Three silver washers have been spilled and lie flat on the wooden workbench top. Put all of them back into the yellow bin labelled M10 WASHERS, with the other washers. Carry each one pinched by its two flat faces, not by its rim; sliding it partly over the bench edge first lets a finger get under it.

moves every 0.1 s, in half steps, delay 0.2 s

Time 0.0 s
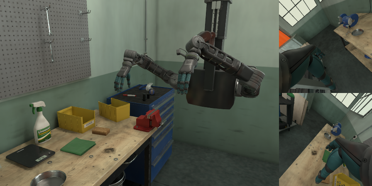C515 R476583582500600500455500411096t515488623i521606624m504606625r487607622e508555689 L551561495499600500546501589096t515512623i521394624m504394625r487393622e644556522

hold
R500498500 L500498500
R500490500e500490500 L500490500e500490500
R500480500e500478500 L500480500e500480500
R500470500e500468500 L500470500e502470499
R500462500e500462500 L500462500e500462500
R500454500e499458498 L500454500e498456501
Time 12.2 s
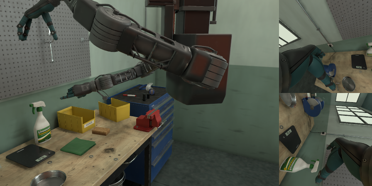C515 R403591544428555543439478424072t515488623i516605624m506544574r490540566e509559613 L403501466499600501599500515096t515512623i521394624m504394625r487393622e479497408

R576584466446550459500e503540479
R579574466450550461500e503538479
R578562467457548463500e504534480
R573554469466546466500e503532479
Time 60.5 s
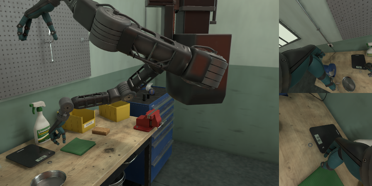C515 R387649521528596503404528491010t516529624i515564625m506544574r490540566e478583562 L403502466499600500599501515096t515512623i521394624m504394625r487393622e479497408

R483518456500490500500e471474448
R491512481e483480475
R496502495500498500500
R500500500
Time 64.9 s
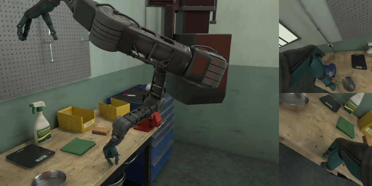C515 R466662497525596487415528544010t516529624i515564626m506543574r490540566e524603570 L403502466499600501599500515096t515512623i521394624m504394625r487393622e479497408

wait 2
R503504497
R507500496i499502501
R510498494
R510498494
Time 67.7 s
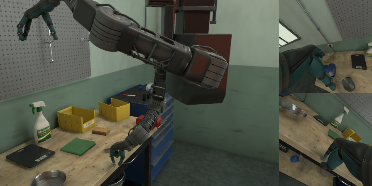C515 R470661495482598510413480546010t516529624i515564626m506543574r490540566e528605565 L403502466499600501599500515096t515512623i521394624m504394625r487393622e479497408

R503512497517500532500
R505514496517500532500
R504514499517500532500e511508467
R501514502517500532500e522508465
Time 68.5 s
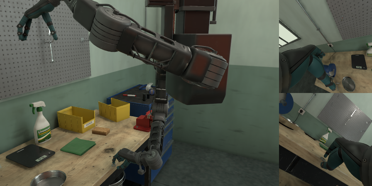C515 R470665496439572533436431534010t516529624i515564626m506543574r490540566e532608551 L403502466499600501599500515096t515512623i521394624m504394625r487393622e479497408

R487504506509500519500
R488500505
R494500505
Rt499500500
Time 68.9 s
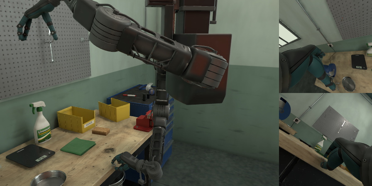C515 R467666497427557538450418527010t516529624i515564626m506543574r490540566e531609546 L403502466499600500599501515096t515512623i521394624m504394625r487393622e479497408

R498500501
hold
hold
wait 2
Rt499501500
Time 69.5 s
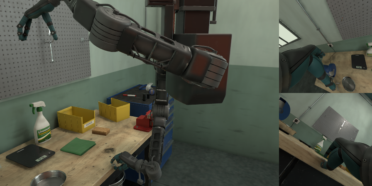C515 R467666497428558538449418527010t515529625i515564626m506543574r490540566e531609546 L403502466499600501599500515096t515512623i521394624m504394625r487393622e479497408

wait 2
R500494503
R501488502
R500486500t499501499
R499486498
hold
Rt500501500
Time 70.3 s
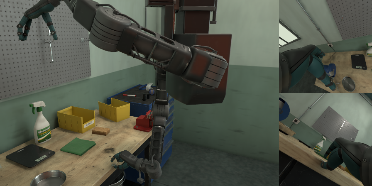C515 R467664497428558538449418527010t514529625i515564626m506543574r490540566e531609548 L403502466499600501599500515096t515512623i521394624m504394625r487393622e479497408

hold
R500500500t501501500
Rt501500500i501494500
R500498500t501499500
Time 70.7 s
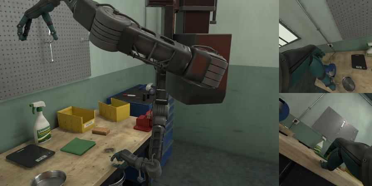C515 R467663497428558538449418527009t514529624i515564626m506543574r490540566e531609548 L403502466499600501599500515096t515512623i521394624m504394625r487393622e479497408

Ri501494500
Ri500494500
R502500499i500494500
Ri501494499
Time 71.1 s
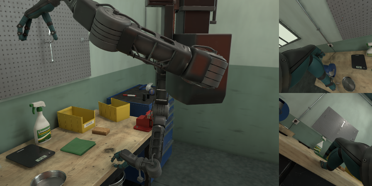C515 R467663497428557538449418527007t515528624i516559626m506543574r490540566e531609549 L403502466499600501599500515096t515512623i521394624m504394625r487393622e479497408

Rt500504500
Rt500509498i501493497m500500498r500501498
Rt500505500i500499500m500500501r500500501
Rt500504501m500500501r500500501
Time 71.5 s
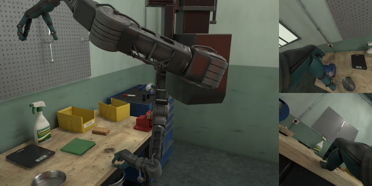C515 R467663497428557538449418527004t515529624i517552625m506543574r490540566e531609548 L403502466499600501599500515096t515512623i521394624m504394625r487393622e479497408

Rt500499500
R501500502t501504498i501496498m500500498r500500499
Rt501507498i501494498m500500497r500500497
R500500500t501509498i501492497m500500497
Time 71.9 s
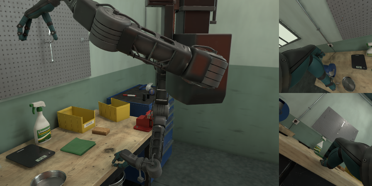C515 R467662497428557538449418527000t515535624i517551625m506543574r490540566e531609548 L403502466499600501599500515096t515512623i521394624m504394625r487393622e479497408

Rt500509498i501491497m500500497r500500497
Rt501510497i502490496m500500497r500500497
Rm500500497
R500488500499500496500m500500497r500500497
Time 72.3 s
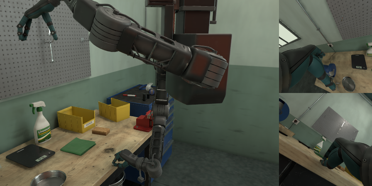C515 R467663497428558538449418527000t515536624i517549625m506543571r490540563e531609548 L403502466499600501599500515096t515512623i521394624m504394625r487393622e479497408

R500466500495500488500i501491497m500500497r500501497
R500452500493500485500e524496537
R500450500491500484500t502510497m500500497r500501498e537496531
R503464500494500487500t502511497i501489496r500501498e533498519
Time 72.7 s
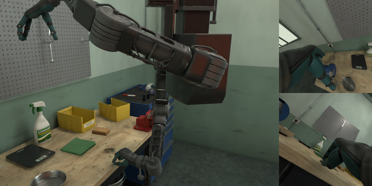C515 R467658497431562537445422529000t514536624i518549625m506543567r490541559e533608553 L403502466499600501599501515096t515512623i521394624m504394625r487393622e479497408

R498482501
Rt503512497m500501498r500501499
hold
R502500499
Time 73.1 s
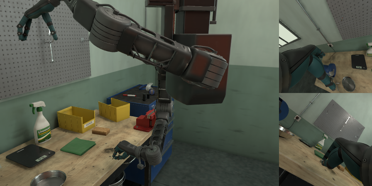C515 R468652497436569534439427532000t514536624i517548625m506543564r490542557e538608556 L403502466499600501599500515096t515512623i521394624m504394625r487393622e479497408

hold
hold
R502500499
hold
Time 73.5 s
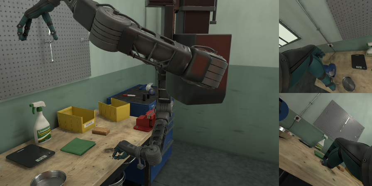C515 R468652497436568534439427531000t514536624i517548625m506544563r490542556e537608556 L403502466499600501599501515096t515512623i521394624m504394625r487393622e479497408

R502502499
hold
hold
hold
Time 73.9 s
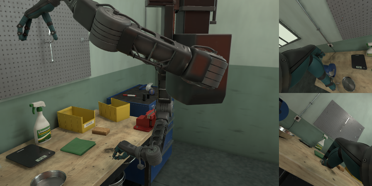C515 R468652497436568534439427531000t514536624i517548625m506544563r490542556e538608556 L403502466499600501599500515096t515512623i521394624m504394625r487393622e479497408

Rt503512496i501491496m500501500r500501499e522500492
Re544498486
Re552496481
Re553496478
R499496514499502498500e541494496
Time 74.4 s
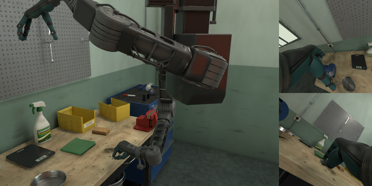C515 R468652497436569534439427532000t515537624i517549625m506545563r490543556e545607553 L403502466499600501599500515096t515512623i521394624m504394625r487393622e479497408

R499490535495502497500e527492522
R492486565492504494500e529486546
R491482590491508489500e532480562
R491476603490510488500
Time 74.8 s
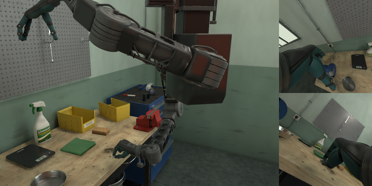C515 R468651502438571533438429534000t515537624i517549625m506545563r490543555e553605557 L403502466499600501599501515096t515512623i521394624m504394625r487393622e479497408

R491474608488510486500
R489476610488510486500
R490476611488510486500
R489474610487510488500e511454580
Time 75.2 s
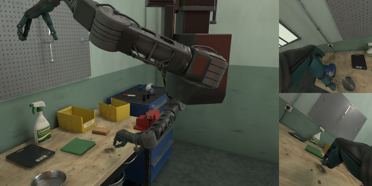C515 R466647521446578531435437543000t515537624i517549625m506545563r490543555e557601569 L403502466499600501599501515096t515512623i521394624m504394625r487393622e479497408

R489474610487510488500e505450580
R489474610488510486500e504444575
R491474608488510486500e503438571
R491474608488510486500e502434570
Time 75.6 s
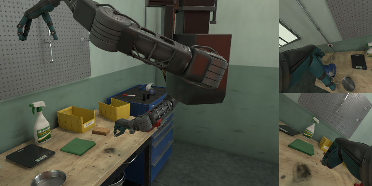C515 R464642547457587526432450555000t515537624i517549625m506545563r490543555e560588590 L403502466499600501599501515096t515512623i521394624m504394625r487393622e479497408

R489474610488510486500e499428567
R489474610488510486500e500424561
R489474610488510486500e502420554
R491474608488510486500e507426542
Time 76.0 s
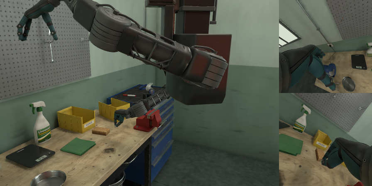C515 R463636571468593520432463563000t515537624i517549625m506545563r490543555e561572605 L403502466499600501599501515096t515512623i521394624m504394625r487393622e479497408

R488472608488510486500e526448517
R488472608488510486500e545484488
R490472611488512486500e546512471
R492472613488512486500e532526470
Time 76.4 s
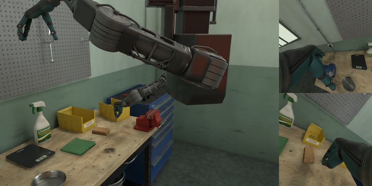C515 R461631594479597513433477571000t515537624i517549625m506545563r490543555e566561609 L403501466499600501599501515096t515512623i521394624m504394625r487393622e479497408

R489472613490510488500e512534474
R490472611490510488500e495540478
R490472611488510486500e477544483
R491474608488510486500e463528500
